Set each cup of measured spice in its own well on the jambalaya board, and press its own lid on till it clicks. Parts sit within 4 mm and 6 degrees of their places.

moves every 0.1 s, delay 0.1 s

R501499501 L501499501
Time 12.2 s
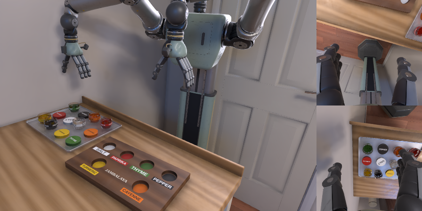C523 R398574511501600500589500454126t500425645i523574647m500574647r477574647e468482501 L514559448500600499411500546126t500576645i523426647m500426647r477426647e588472448

B501500503
B502501512
B504502524
B507503537
B509503548
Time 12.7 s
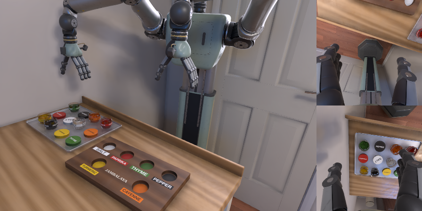C523 R401574500501600500592499460126t500425645i523574647m500574647r477574647e472482493 L521559444500600499408500540126t500576645i523426647m500426647r477426647e595472449

B511504556
B512505564
B513506570
B513506574
B514506576
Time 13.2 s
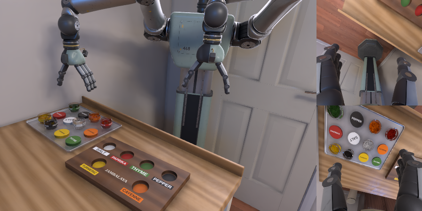C523 R421574456501600501599499484126t500425645i523574647m500574647r477574647e492482467 L551559431500600499401500517126t500576645i523426647m500426647r477426647e622472454

B514506578
B513506575
B513505571
B512505565
B511504558
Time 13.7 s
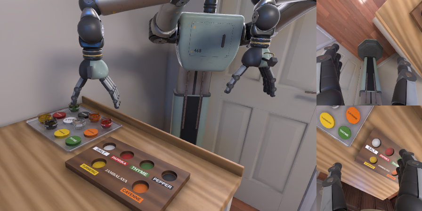C523 R456574415500600501599500511126t500425645i523574647m500574647r477574647e520482445 L587559427500600499401500489126t500576645i523426647m500426647r477426647e649472468

B509504550
B507503539
B505502527
B503501515
hold
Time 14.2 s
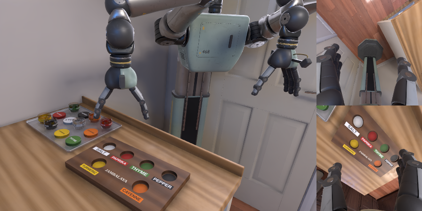C523 R476574399500600501597500524126t500425645i523574647m500574647r477574647e535482438 L605559428500600499403500476126t500576645i523426647m500426647r477426647e660472477

hold
hold
hold
hold
R495502508500505500500t500501500i500499500m500499500r500499500e494495500
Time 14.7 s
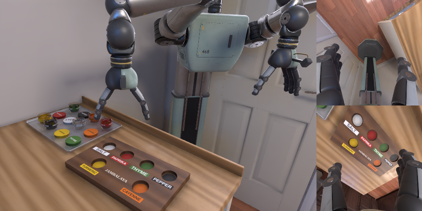C523 R475574399500600501597500524126t500425645i523574647m500574647r477574647e535482438 L604559428500600499403500476126t500576645i523426647m500426647r477426647e660472477

R486505516500510500500t500505500i500495500m500495500r500495500e489491501
R478507523500512500500t500508500i500492500m500492500r500492500e486494499
R472510529500512500500t500510500i500490500m500490500r500490500
R467513533500512500500t500510500i500490500m500490500r500490500
R465514534500512501500t500508500i500489500m500489500r500489500
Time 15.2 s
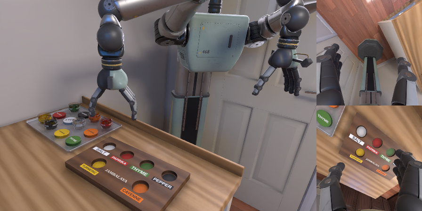C523 R463579411501600501600499504110t500435646i523562647m500562647r477562647e527480436 L604559428500600499403500476126t500576645i523426647m500426647r477426647e660472477

R465514536500512501500t500507499i500489499m500489499r500489499
R466513536500512500500t500506499i500489499m500489499r500489499
R466513536500512500500t500506500i500489500m500489500r500489500
R464514536500512501500t500507499i500489500m500489500r500489500
R465514536500511501500t500508499i500494500m500494500r500494500
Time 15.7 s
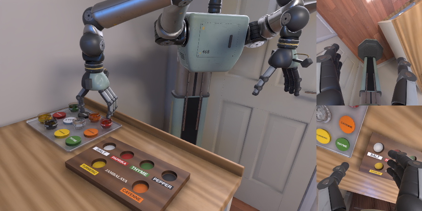C523 R442588432500600501598500479082t500445645i523545647m500545647r477545647e511484432 L604559428500600499403500476126t500576645i523426647m500426647r477426647e660472477

R465513536500511500500t500509500i500495500m500495500r500495500
R465513536500512500500t500510500
R466513535500512501500t500501500i500497500m500497500r500497500
R466513535500512501500t500508500i500494500m500494500r500494500
R468513534500512500500t500501500i500499500m500499500r500499500
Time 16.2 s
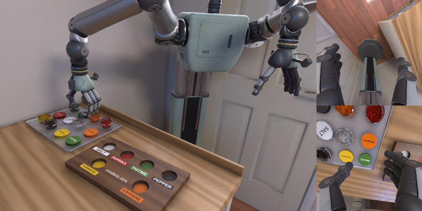C523 R425595449500600501592500460070t500452645i523541646m500541646r477541646e488489433 L604559428500600499403500476126t500576645i523426647m500426647r477426647e660472477

R472511530499512500500t500504500i500501500m500501500r500501500
R477509525500512501500t500502500
R484506518500512501500
R490503512500511501500
R496500506
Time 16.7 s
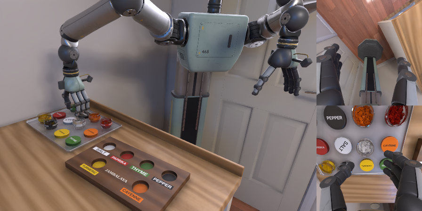C523 R413600461500600500580500440067t500456645i523541646m500541646r477541646e474492437 L604559428500600499403500476126t500576645i523426647m500426647r477426647e660472477

R499499503500502500500
hold
hold
R501499501
hold
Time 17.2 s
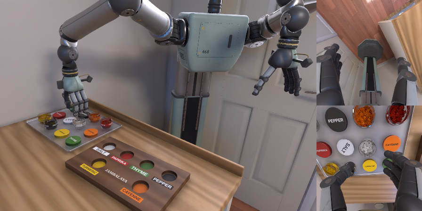C523 R413600461500600500579500439067t500456645i523541646m500541646r477541646e473492437 L604559428500600499403500476126t500576645i523426647m500426647r477426647e660472477

hold
R502498502
hold
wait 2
R503504507
R506511513
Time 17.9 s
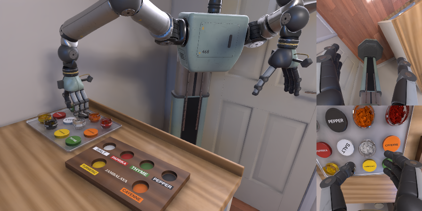C523 R413600461500600500579500439067t500456645i523541646m500541646r477541646e473492437 L604559428500600499403500476126t500576645i523426647m500426647r477426647e660472477

R505522512
R503530508
R502529504
R501524502
R501516501
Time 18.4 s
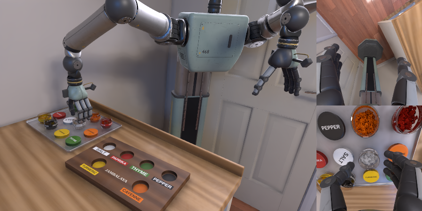C523 R415614465500600500579500439067t500456645i523541646m500541646r477541646e468500437 L604559428500600499403500476126t500576645i523426647m500426647r477426647e660472477

R501509501
R501503501
hold
hold
Rt500502500i500498500m500498500r500498500
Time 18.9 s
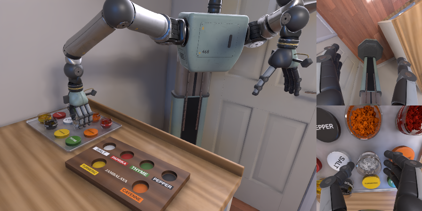C523 R415617465500600500579500439067t500456645i523541646m500541646r477541646e468502437 L604559428500600499403500476126t500576645i523426647m500426647r477426647e660472477

Rt500505500i500495500m500495500r500495500
hold
Rt500505500i500495500m500495500r500495500
Rt500505500i500495500m500495500r500495500
Rt500505500i500495500m500495500r500495500
Rt500505500i500495500m500495500r500495500
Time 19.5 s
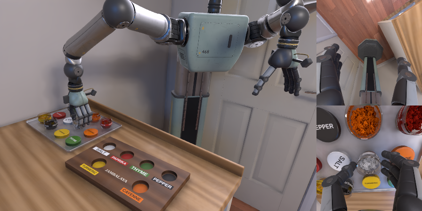C523 R415617465500600500579500439054t500463645i523534646m500534646r477534646e468502437 L604559428500600499403500476126t500576645i523426647m500426647r477426647e660472477

Rt500505500i500495500m500495500r500495500
Rt500501500i500495500m500495500r500495500
Ri500495500m500501500r500495500
Ri500495500r500495500
Ri500495500m500501500r500495500
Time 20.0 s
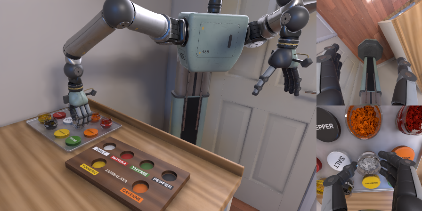C523 R415617465500600500579500439051t500464645i523527647m500533647r477527647e468502437 L604559428500600499403500476126t500576645i523426647m500426647r477426647e660472477

Ri500495500r500495500
Ri500495500r500495500
Ri500495500r500495500
Ri500495500r500501500
Rt500503500i500499500m500499500r500499500
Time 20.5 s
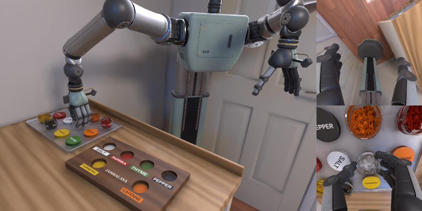C523 R415617465500600500579500439052t500463645i523522647m500533647r477523647e468502437 L604559428500600499403500476126t500576645i523426647m500426647r477426647e660472477

Rt500508499i500499499m500497499r500497499
Rt500512498i500497499m500494499r500494499
Rt500512497i500495498r500494498
R501498501t500512497i500493498m500494499r500493498
R501490502500502500500
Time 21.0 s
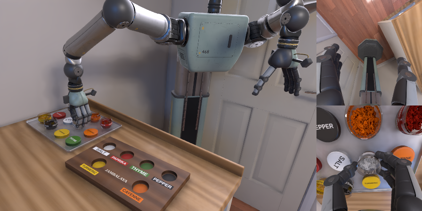C523 R415617465500600500579500439048t500466645i523522646m500532646r477523647e468502437 L604559428500600499403500476126t500576645i523426647m500426647r477426647e660472477

R501479501500505500500t500511498m500493499
R502467500500506500500
R505460496500506500500
R515466483500506500500
R525478468500506500500
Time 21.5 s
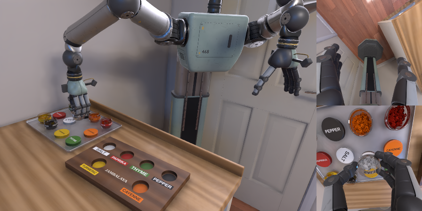C523 R418602462500600500573500431048t500466645i523521646m500532646r477523647e476492436 L604559428500600499403500476126t500576645i523426647m500426647r477426647e660472477

R532490459500506500500
R534498457500506500500
R534501456499505500500
R533501457499505500500
R533500458499506500500
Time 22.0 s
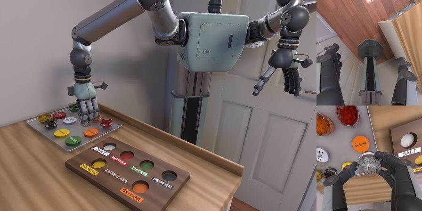C523 R437600436500600500564500423048t500466645i523521646m500532646r477523647e497487432 L604559428500600499403500476126t500576645i523426647m500426647r477426647e660472477

R532500460500506500500
R529500465500506500500e522495501
R523500471499506500500
R516499480499505499500
R511499487500505500500
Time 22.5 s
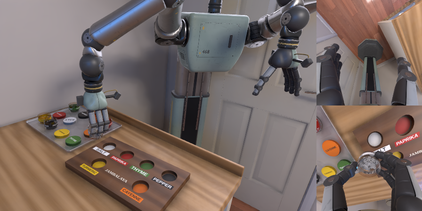C523 R449601419500600500555500417048t500466645i523521646m500532646r477523647e508484432 L604559428500600499403500476126t500576645i523426647m500426647r477426647e660472477

R506499494500503500500
hold
hold
hold
hold
